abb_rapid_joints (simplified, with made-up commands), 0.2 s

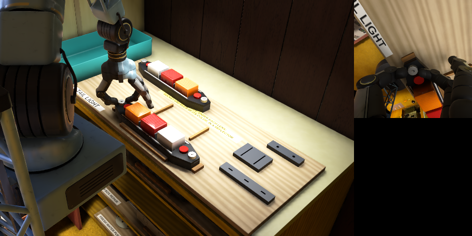R joints -46 44 -16 121 32 18 40, 525 283 59, 3 -2 -100, 80 -60 3, 24, tips 0 -24 157, 30 96 176, 0 23 160, -30 97 176. Torso joints 638. Base. Camera -222 -559 827, 63 50 -60, 64 -76 4
MoveAbsJ [-45.7,43.9,-16.0,121.1,31.7,17.9,40.4], v10, fine, tool0;
g_MoveTo 23.6;
Set_thumb [0.0,-24.4,157.3];
Set_index [30.3,95.6,175.6];
Set_middle [0.0,22.5,160.2];
Set_ring [-30.3,96.6,175.8];
Set_torso [638.0];
Set_base [0.0,0.0,0.0];

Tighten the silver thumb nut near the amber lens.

MoveAbsJ [-46.3,43.1,-16.6,121.4,31.3,18.6,40.8], v40, fine, tool0;
g_MoveTo 37.9;
Set_thumb [0.0,-31.4,158.3];
Set_index [30.3,112.6,166.6];
Set_middle [0.0,29.5,160.2];
Set_ring [-30.3,116.6,163.8];
